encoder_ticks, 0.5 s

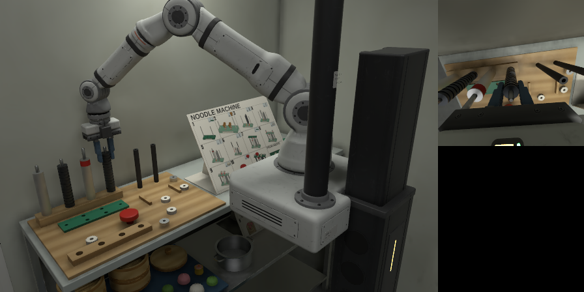R joints -32 49 80 -1 51 35, 602 335 163, 0 -1 -100, -4 -100 1, 29. Torso joints 589. Base. Camera -465 773 594, 70 -62 -35, -67 -74 -3
1685,2608,2958,2041,2631,2442,29,589,0,0,2048

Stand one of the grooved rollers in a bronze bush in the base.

1685,2575,2949,2041,2673,2441,0,589,0,0,2048
